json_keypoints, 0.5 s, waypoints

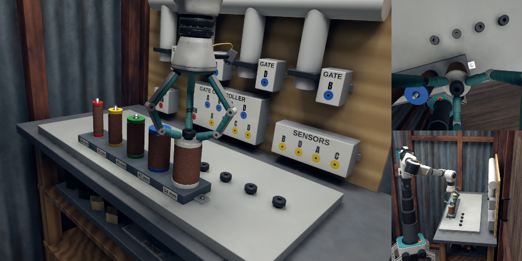R 314 -486 972, 0 0 -100, -95 -31 0, 33, tips 0 -23 168, 20 11 168, -20 12 168. Base. Camera -221 -640 1196, 91 24 -32, 28 -96 7
{"arm": {"points": [313.2, -486.1, 1091.7, 338.9, -477.6, 971.9, 288.4, -493.8, 971.6], "thumb": [0.0, -23.1, 167.9], "index": [19.7, 11.4, 167.8], "middle": [-19.6, 11.5, 167.6]}, "base": [0.0, 0.0, 0.000]}

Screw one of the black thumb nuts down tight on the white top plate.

{"arm": {"points": [312.7, -487.0, 1091.7, 332.8, -480.6, 971.8, 293.2, -492.2, 971.6], "thumb": [0.0, -17.1, 167.9], "index": [13.7, 7.9, 167.9], "middle": [-15.6, 8.5, 167.6]}, "base": [-0.1, 0.1, 0.000]}
